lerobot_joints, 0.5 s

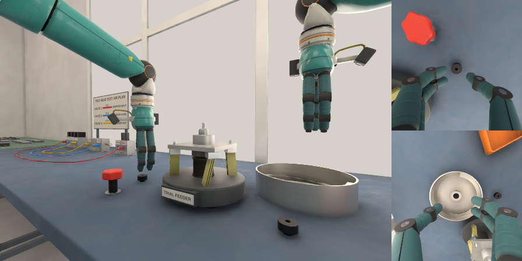R joints 122 64 -78 85 105 -97 -103, 561 -194 152, 1 -1 -100, -89 46 -1, 54, tips 0 -36 145, 12 35 146, -12 35 146. L joints 130 50 -115 65 -57 73 64, 637 197 49, 0 -1 -100, 84 54 0, 35, tips 0 27 145, 12 -26 146, -12 -25 146. Torso joints 397. Base. Camera 188 9 145, 99 10 -2, 10 -99 0
{"right_j1.pos": 122.3, "right_j2.pos": 63.5, "right_j3.pos": -78.1, "right_j4.pos": 85.2, "right_j5.pos": 104.6, "right_j6.pos": -96.9, "right_j7.pos": -103.1, "right_grip.pos": 42, "right_thumb_x.pos": 0.0, "right_thumb_y.pos": -36.0, "right_thumb_z.pos": 145.0, "right_index_x.pos": 11.5, "right_index_y.pos": 34.7, "right_index_z.pos": 146.3, "right_middle_x.pos": -11.5, "right_middle_y.pos": 34.6, "right_middle_z.pos": 146.2, "left_j1.pos": 130.1, "left_j2.pos": 50.2, "left_j3.pos": -115.1, "left_j4.pos": 64.7, "left_j5.pos": -57.0, "left_j6.pos": 72.9, "left_j7.pos": 64.3, "left_grip.pos": 27, "left_thumb_x.pos": 0.0, "left_thumb_y.pos": 26.5, "left_thumb_z.pos": 145.2, "left_index_x.pos": 11.5, "left_index_y.pos": -26.0, "left_index_z.pos": 146.3, "left_middle_x.pos": -11.5, "left_middle_y.pos": -24.5, "left_middle_z.pos": 146.4, "t1.pos": 397.4, "forward.pos": 0.0, "left.pos": 0.0, "turn_left.pos": 0.0}

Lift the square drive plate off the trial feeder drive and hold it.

{"right_j1.pos": 122.3, "right_j2.pos": 63.5, "right_j3.pos": -78.1, "right_j4.pos": 85.1, "right_j5.pos": 104.6, "right_j6.pos": -96.9, "right_j7.pos": -103.1, "right_grip.pos": 43, "right_thumb_x.pos": 0.0, "right_thumb_y.pos": -35.3, "right_thumb_z.pos": 144.9, "right_index_x.pos": 11.5, "right_index_y.pos": 35.5, "right_index_z.pos": 146.1, "right_middle_x.pos": -11.5, "right_middle_y.pos": 34.0, "right_middle_z.pos": 146.1, "left_j1.pos": 141.2, "left_j2.pos": 47.2, "left_j3.pos": -111.0, "left_j4.pos": 65.3, "left_j5.pos": -53.6, "left_j6.pos": 84.0, "left_j7.pos": 71.7, "left_grip.pos": 42, "left_thumb_x.pos": 0.0, "left_thumb_y.pos": 34.9, "left_thumb_z.pos": 145.1, "left_index_x.pos": 11.5, "left_index_y.pos": -34.6, "left_index_z.pos": 146.2, "left_middle_x.pos": -11.5, "left_middle_y.pos": -35.3, "left_middle_z.pos": 146.3, "t1.pos": 397.4, "forward.pos": 0.0, "left.pos": 0.0, "turn_left.pos": 0.0}
